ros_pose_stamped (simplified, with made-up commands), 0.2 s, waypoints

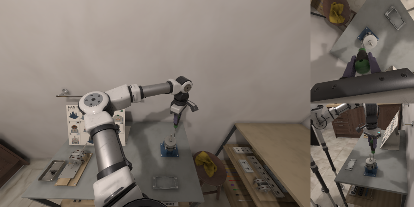R 653 -247 274, 0 0 -100, -65 76 0, 31. Base. Camera 255 -20 707, 79 -19 -58, -23 -97 0
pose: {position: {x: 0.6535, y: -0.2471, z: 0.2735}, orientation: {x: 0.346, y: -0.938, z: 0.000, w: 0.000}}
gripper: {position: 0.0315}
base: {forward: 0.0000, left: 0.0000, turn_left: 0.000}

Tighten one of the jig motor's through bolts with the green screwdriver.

pose: {position: {x: 0.6527, y: -0.2459, z: 0.2705}, orientation: {x: 0.563, y: -0.827, z: 0.000, w: 0.000}}
gripper: {position: 0.0218}
